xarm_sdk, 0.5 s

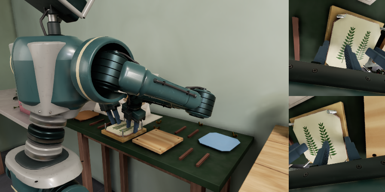R 347 -20 43, 17 29 -94, -4 -95 -30, 37. L 354 99 44, 14 -29 -95, -4 -96 29, 38. Base. Camera -321 -657 434, 74 62 -25, 64 -77 -2
right.set_servo_cartesian([347.4, -19.6, 43.0, -162.4, -8.6, -5.0])
right.set_gripper_position(287)
left.set_servo_cartesian([353.5, 99.4, 44.1, 163.2, -8.1, 0.1])
left.set_gripper_position(292)
base.move(0.0, 0.0, 0.0)

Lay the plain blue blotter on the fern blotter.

right.set_servo_cartesian([348.1, -19.5, 69.0, -162.3, -8.5, -5.0])
left.set_servo_cartesian([353.5, 100.0, 64.3, 163.2, -8.1, 0.1])
base.move(0.0, -0.3, 0.0)
